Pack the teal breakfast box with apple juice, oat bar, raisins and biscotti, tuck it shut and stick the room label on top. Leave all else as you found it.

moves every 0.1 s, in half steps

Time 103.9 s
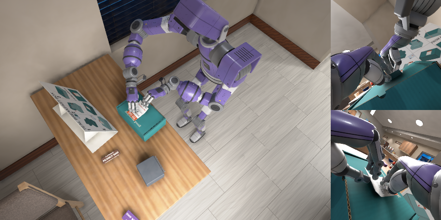C562 R467790405504586450508449414000t513546621i523548625m503550625r488551622e471744521 L479786413438557446543582537004t516466625i521447625m504447624r488450621e589787417

Rt502500501i499498499m500497499 L504490505t499507499i500489500m500490500r500490500
Ri499498499 L505490506t499508499i500490501m500490501r500485501
Rt502501501i499500500m501498499r500503500 L507492508t499507499i500492501r500488500
Rt502503500i498499499 L507494508
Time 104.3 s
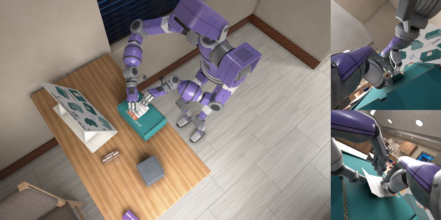C562 R467790405504586449508449414000t513546621i522549625m503551626r488549622e471744521 L480785414438557446543582537024t515476624i521437625m504437625r488436622e589787418

Rt503504500i498497499m501497499r500503500 L508494509
Rt503505499i499495498 L508494509t500499500m500499500
Rt503506498i499493497m500495497 L507496510t500498500
Rt503507498 L507496510t500496500
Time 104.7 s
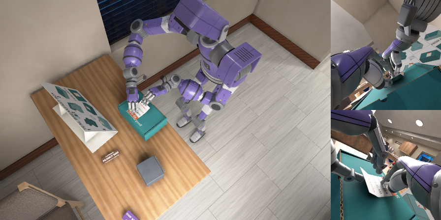C562 R467790405504586449508449414000t513547622i522550625m503552626r488551622e472744521 L481784416438557446543582537024t515475624i521436625m504436625r488435621e590787419

Rt504508497i498492496m501494497 L508498506t500496500
Rt504509497i498491496 L508498506t500496500e502500497
Rt504509496 L506498505
Rt504510496i499490496m501493497
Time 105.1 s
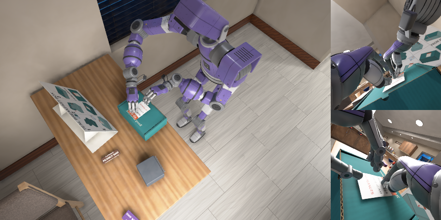C562 R467790405504586449508449414000t513548621i521551625m504552626r488551622e472744521 L483783417438557446543582537020t515471624i521436625m504436625r488435621e591787418

hold
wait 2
R500506500 L501500498t500501500i500498500m500499500r500498500
R500496500 L516494492t500507500i500493500m500493500r500493500
R497484498 L536488484500502500500t500510500i500490500m500490500r500490500
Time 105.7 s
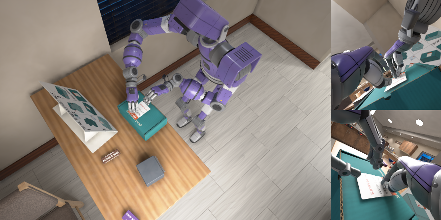C562 R467790405504586450508450414000t513548622i521550625m504552626r488551622e471744521 L485783416438557446543582537027t515474624i521432625m504432625r488431621e592787418

R488478489 L563482469500504500500
R481482481500502500500 L580482455500506500500
R481500481 L587486442500508500500e595480428
R487516488 L589492434500508500500e598468418
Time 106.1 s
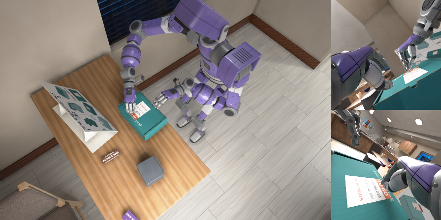C562 R464788402504586450507450414000t513548622i521550625m504552626r488551622e470743518 L501779406435557450545582535040t515481624i521426625m504426625r488425621e608786408

R493524492 L590494425500506500500e602454411
R497520498 L590496425500506500500e601440413
R500512500t504507498i499492497m500494498 L589494426500506500500e597424412
Rt503504499i499494498m500495498 L587496430500506500500e590412415
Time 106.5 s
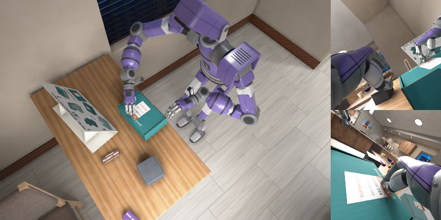C562 R463790401504586449507449414000t513548622i522550625m504552626r488551622e471746517 L520778392433558454547582533040t515481624i521426625m504426625r488425621e629773390

Rt504510496i498490496m500493497 L573496437500506500500
R499510502503500500500 L557496450
L536498467500502500500
L519500484
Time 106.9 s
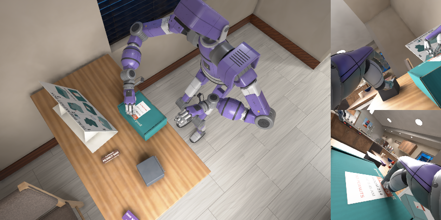C562 R464790401504586450507449414000t512548622i520551626m503552626r488551622e471746517 L530777383431558456548582532040t515481624i521426625m504426625r488425621e641758377

hold
L500500497
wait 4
L498502499
hold
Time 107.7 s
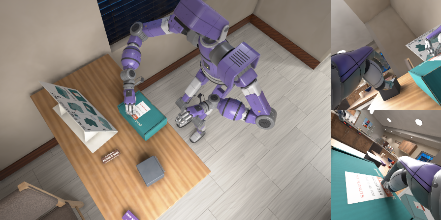C562 R464790401504586450507449414000t512548622i520551626m503552626r488551622e471746517 L531778382431558456548582532040t515481624i521426625m504426625r488425621e642756377

hold
hold
R500494503
R507480508
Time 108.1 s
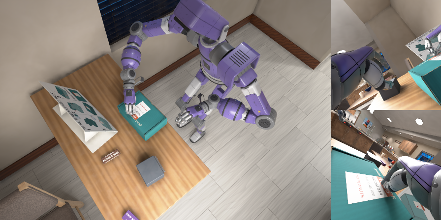C562 R464790401504587450507450414000t512548622i520550626m503552626r488551622e471745517 L530778382431558456548582532040t515481624i521426625m504426625r488425621e642756377

R522478521
R540490537i500490496e500470537 L500500500
R550498544
R551500542m501494497
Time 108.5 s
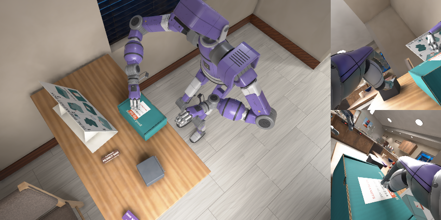C562 R471787409504587450507450414000t512548622i522550625m503551626r488551622e470739523 L530778382431558456548582532040t515481624i521426625m504426625r488425621e642756377

R544508538
R537514530
R521522518
R508524506t503502499i499496498m501497498
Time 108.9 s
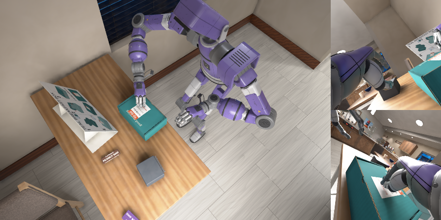C562 R478790414504587450507450414000t512548622i522550625m503551626r488551622e474740530 L530778382431558456548582532040t515481624i521426625m504426625r488425621e642756377

R500516500t502496501i500499500m501498499
hold
Rt502503499i499495498m500496499
Rt503509496i498490496m501494497
R502508501t503511496
R500510500t504511496i498491496
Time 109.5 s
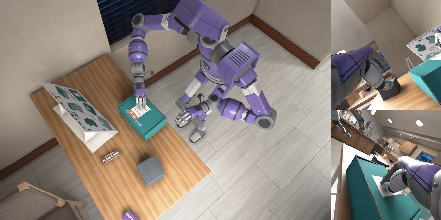C562 R477791414504586450507450414000t513547621i522550625m504552626r488551622e474740529 L530778382431558456548582532040t515481624i521426625m504426625r488425621e642756377

R502512501i498491496
hold
hold
R502494501t504507498i499493497m500495498r500502500
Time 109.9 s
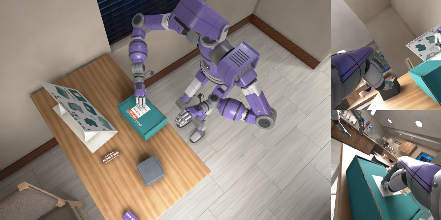C562 R477791414503586449507449414000t512548622i521550625m504552626r488551622e474740529 L530778382431558456548582532040t515481624i521426625m504426625r488425621e642756377

R499476504501502498500t503494501i500507501m500505500r500509500
R493458512492510497500t503479503i501517501m500514500r499520501
R488454523484518495500t503476503i501518501m500518500r500516500
R487464531478524496500t501478502i500516500m500515500r500509499
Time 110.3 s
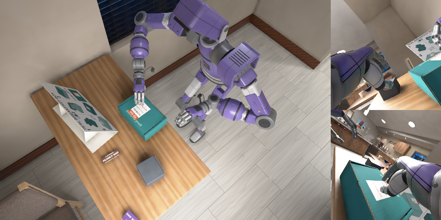C562 R476783417501583444499444417023t515529625i522566626m504567626r487568622e477741535 L530778382431558456548582532040t515481624i521426625m504426625r488425621e642756377

R487478531475526497500t500489500i499508499r500506499
R485486531475528494500r500504500
R479488539470532493500
R472488551469536492500
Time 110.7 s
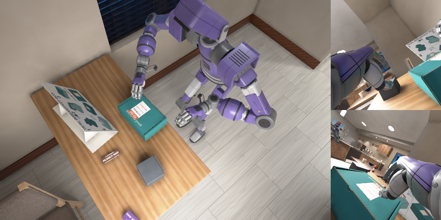C562 R472779424491571430480430432035t515522624i521571625m504572626r487572622e493752545 L530778382431558456548582532040t515481624i521426625m504426625r488425621e642756377

R462490572473538493500
R453490584484538491500
R450492585505526494500
R454492580524512498500
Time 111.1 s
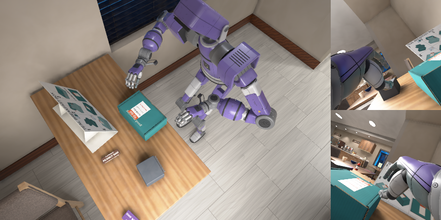C562 R462777440479568429463428442035t515522624i521572625m504572626r487572622e511755554 L530778382431558456548582532040t515481624i521426625m504426625r488425621e642756377

R461488566539498501500
R469488552546490502500
R476488537540490502500
R481492526529492501500
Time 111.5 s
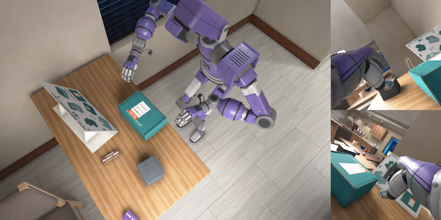C562 R456775451482584450468447422035t515522624i521572625m504572626r487572622e500731561 L530778382431558456548582532040t515481624i521426625m504426625r488425621e642756377

R488496516516494502500
hold
hold
hold
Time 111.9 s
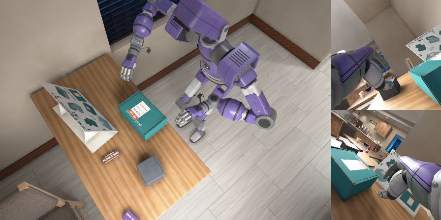C562 R455775453482587453470450419035t515522624i521572625m504572626r487572622e496724561 L530778382431558456548582532040t515481624i521426625m504426625r488425621e642756377

hold
hold
hold
hold
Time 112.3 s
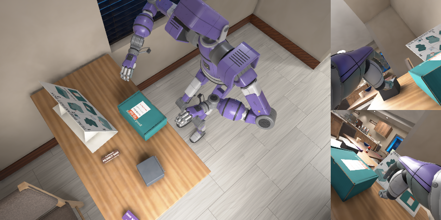C562 R455775453482587453470450419035t515522624i521572625m504572626r487572622e496724561 L530778382431558456548582532040t515481624i521426625m504426625r488425621e642756377

hold
hold
hold
hold
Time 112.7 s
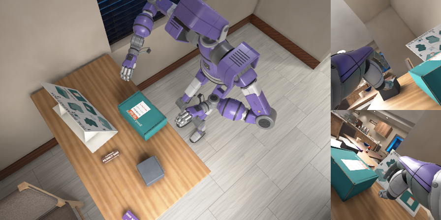C562 R455775453482587453470450419035t515522624i521572625m504572626r487572622e496724561 L530778382431558456548582532040t515481624i521426625m504426625r488425621e642756377

done
